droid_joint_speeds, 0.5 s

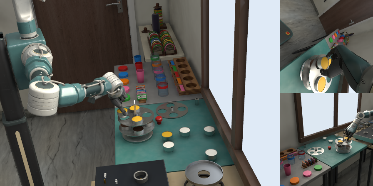R joints 71 97 -87 130 110 -43 -78, 363 -246 942, 35 0 -94, 1 100 0, 29, tips 15 16 124, 15 75 125, 7 45 63, -10 42 56, -22 42 51. Torso joints 703. Base. Camera 23 -1631 1745, 26 85 -46, 94 -34 -9

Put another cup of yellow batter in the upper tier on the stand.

[0.00, -0.04, 0.00, -0.03, -0.02, -0.01, 0.02, 0.86, 0.000, 0.000, 0.000, 0.000, 0.000, 0.000, 0.000, 0.000, 0.000, 0.000, 0.000, 0.000, 0.000, 0.000, 0.000, 0.000, 0.000, 0.000, 0.000]
